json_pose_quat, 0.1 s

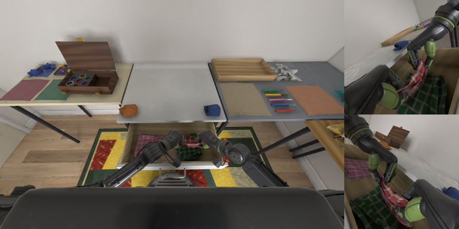R 330 -140 741, 12 35 -93, 81 50 30, 0, tips 15 36 124, 20 50 126, 4 49 126, -13 47 122, -27 49 109. L 331 -55 744, 13 -35 -93, -81 50 -30, 0, tips 15 -34 124, 21 -47 125, 4 -47 125, -12 -47 122, -28 -49 109. Base. Head 0 55. Camera 92 -1 1362, 57 0 -82, 0 -100 0
{"right": {"position": [0.330, -0.140, 0.741], "rotation": [0.032, -0.464, -0.865, -0.188], "gripper": 0.000, "thumb": [0.015, 0.036, 0.124], "index": [0.020, 0.050, 0.126], "middle": [0.004, 0.049, 0.126], "ring": [-0.013, 0.047, 0.122], "little": [-0.027, 0.049, 0.109]}, "left": {"position": [0.331, -0.055, 0.744], "rotation": [0.027, 0.462, -0.866, 0.188], "gripper": 0.000, "thumb": [0.015, -0.034, 0.124], "index": [0.021, -0.047, 0.125], "middle": [0.004, -0.047, 0.125], "ring": [-0.012, -0.047, 0.122], "little": [-0.028, -0.049, 0.109]}, "base": [0.000, 0.000, 0.000], "head": [-0.002, 0.961]}

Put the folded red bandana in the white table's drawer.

{"right": {"position": [0.318, -0.140, 0.730], "rotation": [0.046, -0.453, -0.875, -0.162], "thumb": [0.017, 0.054, 0.118], "index": [0.020, 0.039, 0.122], "middle": [0.005, 0.043, 0.123], "ring": [-0.013, 0.047, 0.121], "little": [-0.027, 0.050, 0.109]}, "left": {"position": [0.319, -0.055, 0.734], "rotation": [0.040, 0.455, -0.875, 0.162], "thumb": [0.017, -0.051, 0.118], "index": [0.020, -0.037, 0.121], "middle": [0.005, -0.043, 0.123]}, "head": [-0.004, 0.961]}
